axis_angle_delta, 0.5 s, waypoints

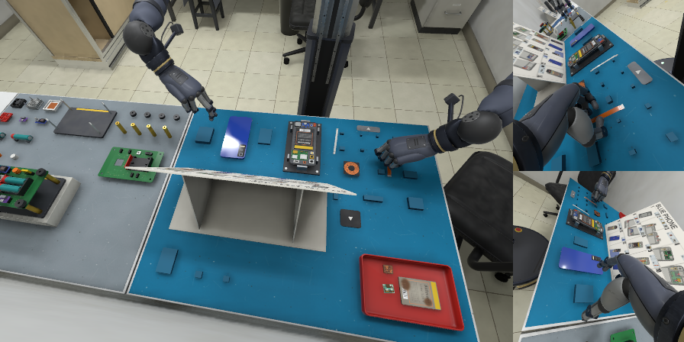R 352 -332 113, 0 1 -100, 29 96 1, 94, tips 15 -8 124, 24 101 126, 6 102 125, -10 40 66, -21 39 60. L 333 249 13, -7 0 -100, -14 99 1, 7, tips 18 -31 106, 18 -64 108, 6 -43 74, -10 -40 66, -22 -39 60. Base. Camera 803 6 649, -46 -18 -87, -27 96 -5

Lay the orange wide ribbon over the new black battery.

right position: 0.0 0.0 0.0; gripper: 9.5; thumb: 0.0 -0.1 0.0; index: 0.0 0.0 0.0; ring: 0.0 0.0 0.0; little: 0.0 0.0 0.0
left position: 0.0 0.0 -1.8; rotation: -0.78 -0.63 0.02 0.1; gripper: 0.7; thumb: 0.0 0.0 0.0; index: 0.0 0.1 0.0; middle: 0.0 0.0 0.0; ring: 0.0 0.0 0.0; little: 0.0 0.0 0.0
base: 0.0 0.0 0.0
